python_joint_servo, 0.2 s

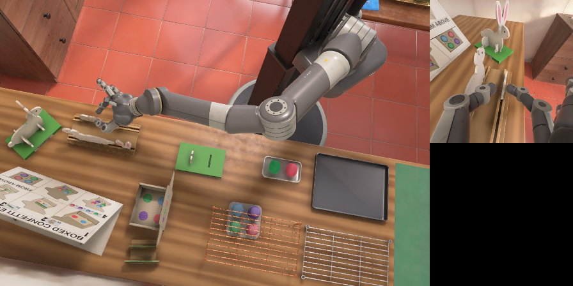R joints 72 83 -67 79 119 27 25, -276 -794 106, -48 -66 -58, -81 58 0, 19, tips 0 -22 175, 30 124 157, 0 20 178, -30 124 157. Torso joints 768. Base. Camera 303 -770 1315, -21 21 -96, 57 82 6
arm.servo_j([1.258, 1.453, -1.161, 1.372, 2.073, 0.470, 0.438])
arm.gripper.move(0.019)
arm.move_thumb(0.000, -0.022, 0.175)
arm.move_index(0.030, 0.124, 0.157)
arm.move_middle(0.000, 0.020, 0.178)
arm.move_ring(-0.030, 0.124, 0.157)
torso.move(0.768)
base.move(0.000, 0.000, 0.000)

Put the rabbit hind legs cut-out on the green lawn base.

arm.servo_j([1.322, 1.412, -1.064, 1.261, 1.770, 0.292, 0.800])
arm.gripper.move(0.020)
arm.move_middle(0.000, 0.020, 0.177)
torso.move(0.767)
